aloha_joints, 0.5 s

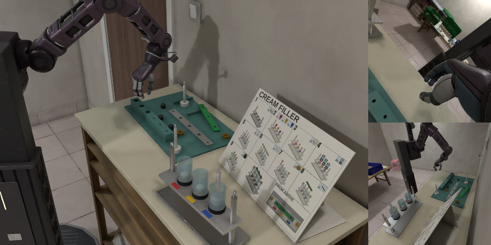R joints 7 134 -74 101 -33 77 -5, 78 -501 200, 1 1 -100, -66 75 0, 22, tips 13 22 105, 20 57 106, 5 56 105, -8 33 55, -18 33 50. Torso joints 707. Base. Camera -1225 -563 862, 85 -5 -52, -7 -100 -1
[0.122, 2.342, -1.287, 1.755, -0.572, 1.344, -0.083, 0.27, 0.013, 0.022, 0.105, 0.020, 0.057, 0.106, 0.005, 0.056, 0.105, -0.008, 0.033, 0.055, -0.018, 0.033, 0.050, 0.707, 0.000, 0.000, 0.000]

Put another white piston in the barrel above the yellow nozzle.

[0.124, 2.169, -1.568, 1.508, -0.858, 1.091, -0.683, 0.27, 0.013, 0.021, 0.105, 0.020, 0.058, 0.106, 0.005, 0.056, 0.105, -0.008, 0.033, 0.055, -0.018, 0.032, 0.049, 0.706, 0.000, 0.000, 0.000]
